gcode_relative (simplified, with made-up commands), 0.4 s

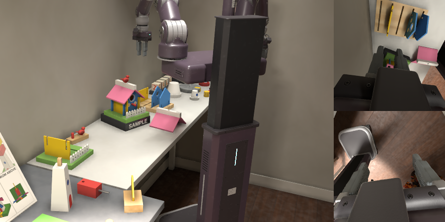R 193 -437 294, 0 -1 -100, 0 -100 1, 94. L 534 93 306, -2 0 -100, -86 -51 1, 26. Base. Camera -1333 1049 734, 80 -49 -34, -51 -86 4

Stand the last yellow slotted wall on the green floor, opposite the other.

T2 G91 G1 X2.7 Y-4.3 Z-94.6 A0.0 B0.1 C-0.4 S25.9
